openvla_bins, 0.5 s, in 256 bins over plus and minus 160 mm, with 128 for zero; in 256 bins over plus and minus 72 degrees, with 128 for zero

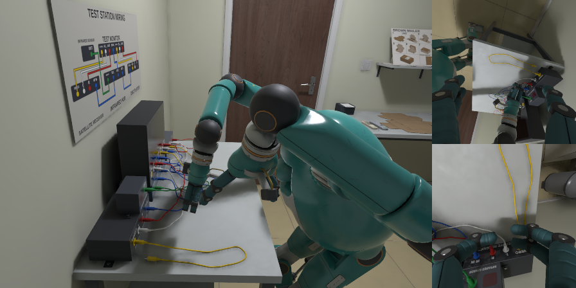R -76 187 808, -23 93 27, -6 26 -96, 20, tips 0 -19 130, 12 18 131, -12 18 131. L 49 107 565, -15 67 73, -97 6 -25, 126, tips 0 75 145, 12 -74 147, -12 -74 147. Base. Camera 613, 4 -92 -38

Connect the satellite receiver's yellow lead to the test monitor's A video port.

128 128 128 128 128 128 40 128 128 128 128 128 128 128 128 128 128 128 128 128 128 128 255 128 128 128 128 128 128 128 128 128 128 182 128
